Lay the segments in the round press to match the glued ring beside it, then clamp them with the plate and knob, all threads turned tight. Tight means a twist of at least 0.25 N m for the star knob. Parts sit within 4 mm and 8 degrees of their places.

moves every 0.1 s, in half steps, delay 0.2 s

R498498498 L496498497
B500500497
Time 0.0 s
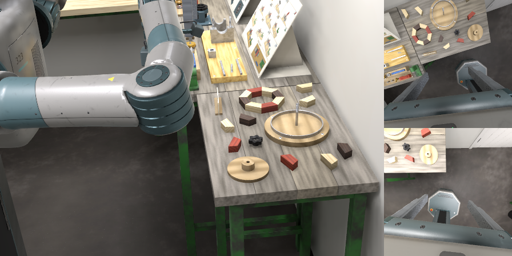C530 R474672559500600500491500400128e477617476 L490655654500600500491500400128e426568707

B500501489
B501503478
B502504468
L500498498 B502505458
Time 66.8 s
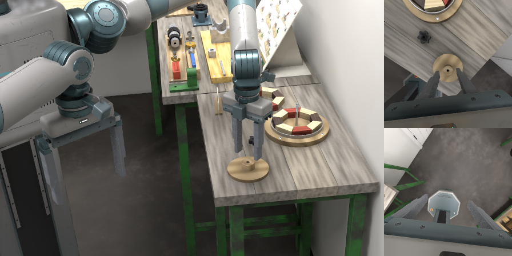C530 R438672490500600500419500441128e377617432 L524726593500600500576500434054e517621669

hold
L498510500
L498520500
L496530499
L498532500
L496532501
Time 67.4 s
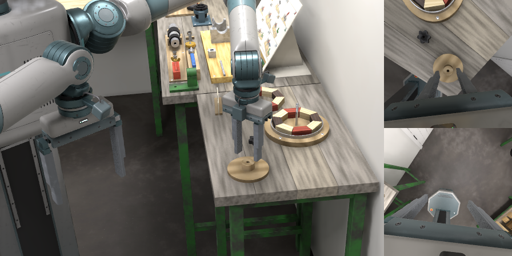C530 R438672490500600500419500441128e377617432 L524728593500600500576500434054e517622668

L498528502
L498520502
L498514500
L498508500
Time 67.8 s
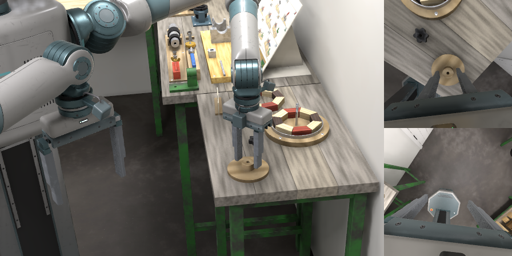C530 R438672490500600500419500441128e377617432 L524734593500600500575500434054e519624667

hold
hold
L496498499500500500460
L496498499500500500460
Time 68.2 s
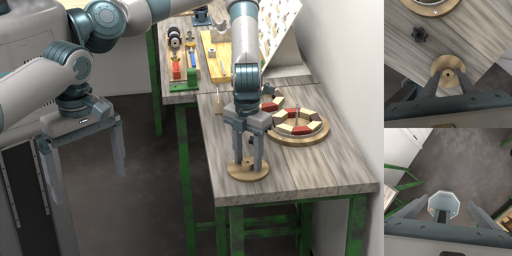C530 R438672490500600500419500441128e377617432 L524735593500600500575500434054e519625666

L498498500500500500460
L498498502500500500490
L498498502500500500490
L498498502500500500490
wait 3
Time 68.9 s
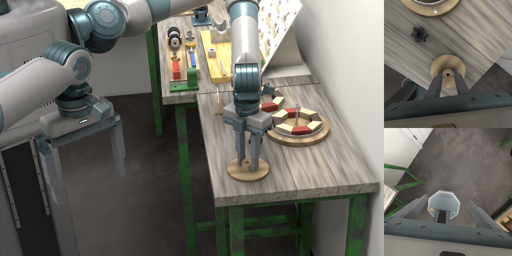C530 R438672490500600500419500441128e377617432 L524735593500600500575500434034e519625666

hold
L498486500
L498470500
L500438502
L504410509
L517386524e458450542
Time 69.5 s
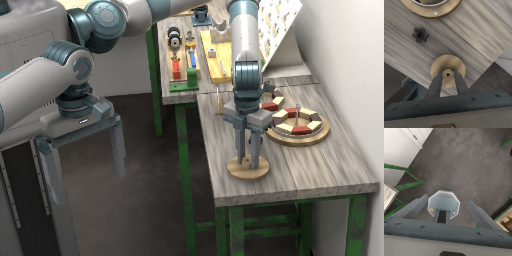C530 R438672490500600500419500441128e377617432 L524731593500600500575500434034e518623667

L530380541e446444552
L546400563
L561430580
L576462596
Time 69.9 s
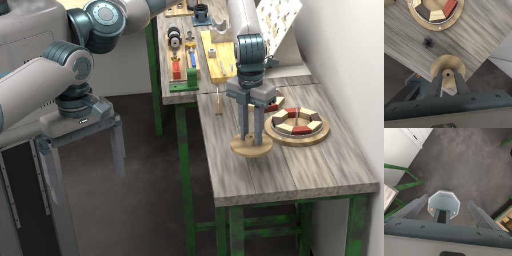C530 R438672490500600500419500441128e377617432 L529713599500600500575500434034e509613675

L586482606
L590492615e465474523
L592496617e471488521
L592498617
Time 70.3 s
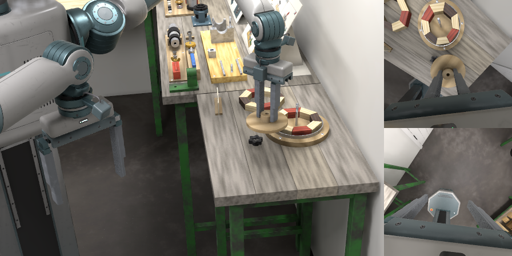C530 R438672490500600500419500441128e377617432 L543708616499600500575500434034e501606681

L587502610
L578506598
L563508581
L545506558
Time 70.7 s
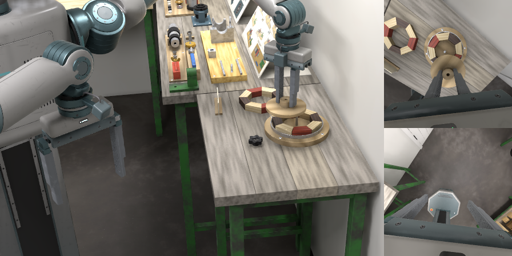C530 R438672490500600500419500441128e377617432 L558709635499600499576500434034e498605683

L529502539
L514500521
hold
hold
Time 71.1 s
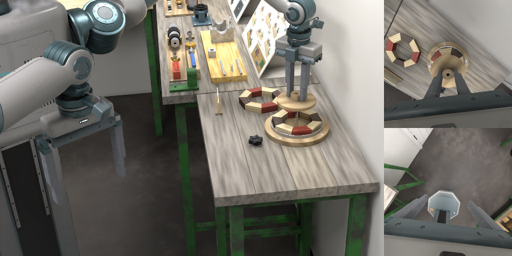C530 R438672490500600500419500441128e377617432 L565710643500600500575500434034e499606683

hold
L498500502
L500504502
L500508502
L498510502
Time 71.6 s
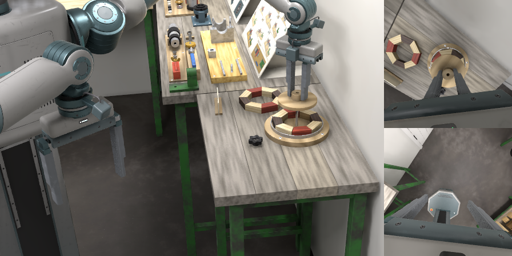C530 R438672490500600500419500441128e377617432 L565711643500600500575500434034e499606683

L498510500
L496508499
hold
hold
